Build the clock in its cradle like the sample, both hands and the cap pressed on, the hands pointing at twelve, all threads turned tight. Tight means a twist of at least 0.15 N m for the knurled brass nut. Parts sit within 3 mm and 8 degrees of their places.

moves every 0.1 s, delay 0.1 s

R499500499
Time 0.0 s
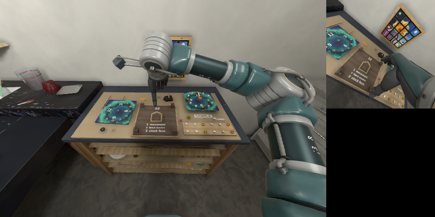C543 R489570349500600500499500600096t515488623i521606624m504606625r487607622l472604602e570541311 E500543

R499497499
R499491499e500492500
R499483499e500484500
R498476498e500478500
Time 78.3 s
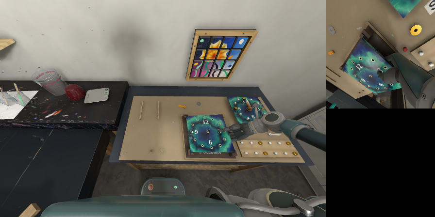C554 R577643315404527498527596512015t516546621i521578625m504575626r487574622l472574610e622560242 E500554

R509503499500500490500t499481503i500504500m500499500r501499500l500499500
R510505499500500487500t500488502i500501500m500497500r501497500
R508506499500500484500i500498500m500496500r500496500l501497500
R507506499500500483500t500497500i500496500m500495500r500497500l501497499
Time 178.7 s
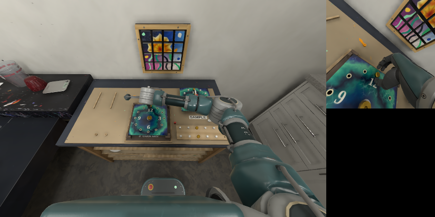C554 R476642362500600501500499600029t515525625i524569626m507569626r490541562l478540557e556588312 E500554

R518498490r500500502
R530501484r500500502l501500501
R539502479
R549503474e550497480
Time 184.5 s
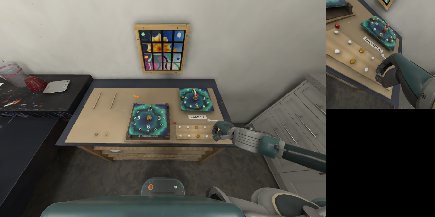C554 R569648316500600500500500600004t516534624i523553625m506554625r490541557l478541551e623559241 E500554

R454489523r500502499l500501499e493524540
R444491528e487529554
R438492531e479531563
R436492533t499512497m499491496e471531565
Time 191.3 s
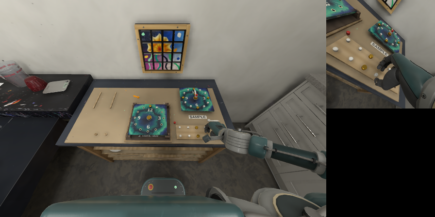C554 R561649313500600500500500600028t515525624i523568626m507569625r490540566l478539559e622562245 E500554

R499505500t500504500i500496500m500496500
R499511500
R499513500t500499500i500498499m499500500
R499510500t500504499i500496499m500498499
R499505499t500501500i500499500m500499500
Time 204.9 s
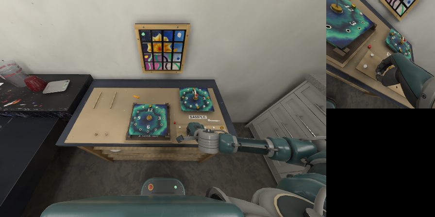C554 R535650313500600500500500600004t515537624i524555625m507556625r490540559l479540553e613579268 E500554

R481491516e488504522
R475490522e482505530
R468488528i499495498r499501499l500501499
R462486533
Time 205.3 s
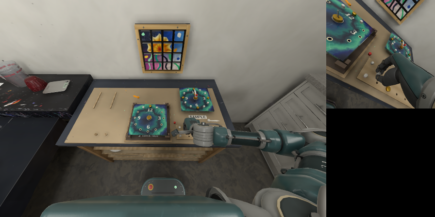C554 R527646321500600500500500600004t515536624i524555626m507556625r490541557l479541552e606582279 E500554

R458485537
R456486539r500502499
R457488538e461502538
R460490534e463500532
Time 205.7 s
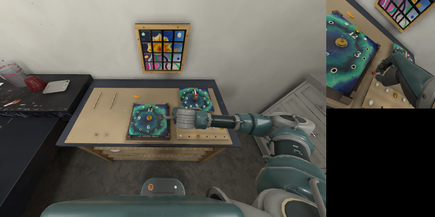C554 R511641336500600499500501600004t515536624i524555625m507556625r490542556l478542551e590585296 E500554

R466495529e468501524
R472501524e473503517
R480505518t500511496
R486504512
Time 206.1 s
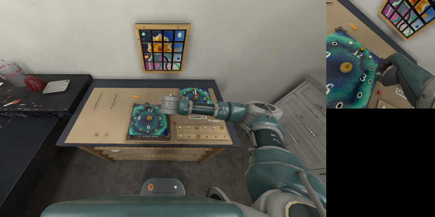C554 R499639347501600499500501600004t515536624i524555625m507556625r490543556l478542551e581585303 E500554

R492502506
hold
R498500499
hold
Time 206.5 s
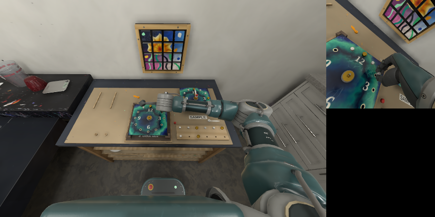C554 R495641350500600500500500600004t515537624i524555625m507556625r490543556l478542551e577586305 E500554

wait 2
R500501499
R501503499
R501505499
R500506499
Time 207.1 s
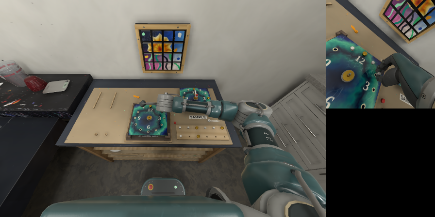C554 R495642350500600500500500600004t515537624i524555625m507556625r490543556l478542551e577587305 E500554

R499505499
R498504499
R499504499
R499504499
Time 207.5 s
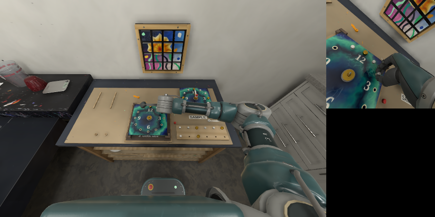C554 R495644350500600500500500600004t515537624i524555625m507556625r490543556l478542551e577588304 E500554

hold
hold
hold
Rt500506498i499498499m499496498
R499500499t501500500i500499500m500499500
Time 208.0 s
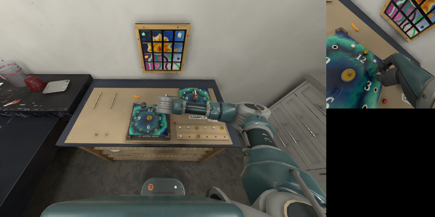C554 R495645350500600500500500600004t515536624i524555625m507556625r490543556l478542551e576588304 E500554

Rt500499500i500501500m500501500
R499501499t500499500i500502500m501502500
Rt500498500i500503500m500503500
Rt500498500i500503500m500503500
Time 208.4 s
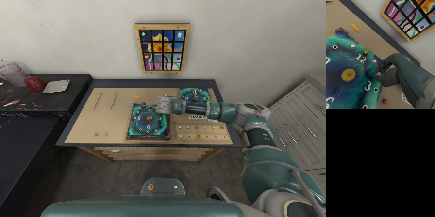C554 R495645350500600500500500600008t515534624i524557625m507558625r490543556l478542551e576588304 E500554

Rt500491500i501511500m500510500r500498504l500499503
R500500499t500487500i501515500m500513500r500499504
R499497499t500487500i500514500m500512500r500498507l501498506
R499493499t500491499i498509499l500499503
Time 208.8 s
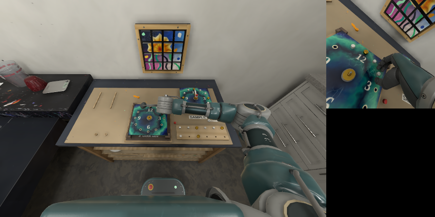C554 R495645350500600500500500600029t515525624i525568625m507569625r490542560l478541554e576588304 E500554

R499488499t500501500i499501500m499500500r500499505l500500503
R500487498t500505500i500496500m500496500r500500502l500500502
R504490492m500496500r500500502
R510495484i500497500e513494495
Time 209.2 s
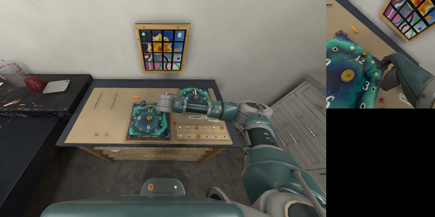C554 R496640349500600500500500600030t515524624i524570625m506569625r490540565l478540558e578587304 E500554

R517499474l501500501
R523502468
R528508459l500499501
R532512455l500499501
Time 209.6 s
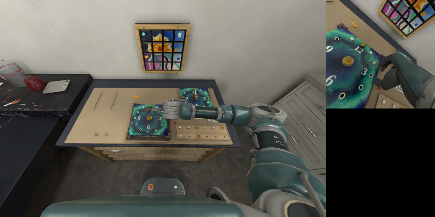C554 R504641339500600500500500600029t515525624i524569625m506569625r490540566l479540559e585586300 E500554

R532514453e534501468
R530513456e531497469
R525511463
R520509470
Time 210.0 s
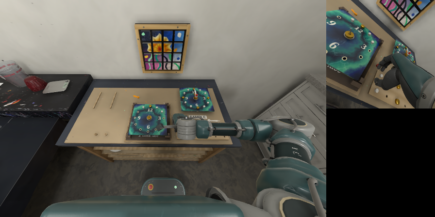C554 R518646320500600500500500600028t515525624i524569625m506569625r490540566l479539560e600586285 E500554

R514507478
R509505485
R505503492
R501500497
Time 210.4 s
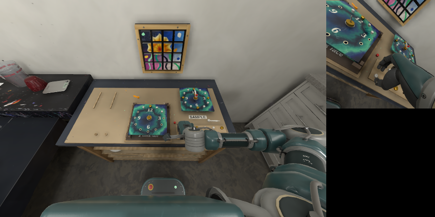C554 R522649314500600500500500600028t515525624i524569625m506569625r490540566l479539560e604586280 E500554

hold
hold
hold
R499506499t500504500i500496500m500496500
R499512499
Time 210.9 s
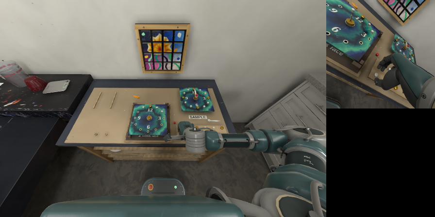C554 R523649313500600500500500600028t515525624i524568625m506569625r490540566l479539560e605586279 E500554

R499513499t500501500i500499500m500499500
R499509500t500504499i500499500m500498499r500500499l500500499
R499505500t500501500m500499500r499500500l501500500
R499502499t500503500m500498500r500500499
